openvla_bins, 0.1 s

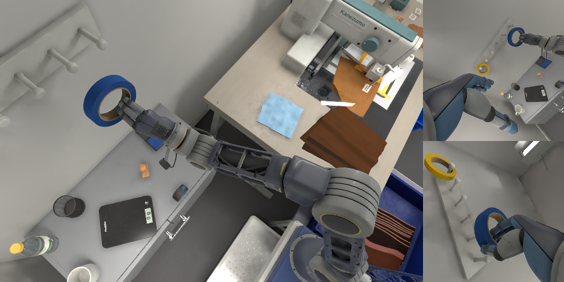R -200 -74 547, -78 -57 25, -26 -6 -96, 11, tips 11 22 104, 17 46 105, 3 46 105, -10 51 102. L -88 231 235, -9 34 94, 79 60 -14, 81, tips 13 10 103, 18 -89 104, 3 -89 105, -11 -90 102. Camera 1895, 9 -34 -94

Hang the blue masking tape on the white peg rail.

115 118 130 130 128 128 0 128 126 129 128 129 129 128 128 128 128 128 128 128 128 128 128 128 128 255 128 128 128 128 128 128 128 128 128 128 128 128
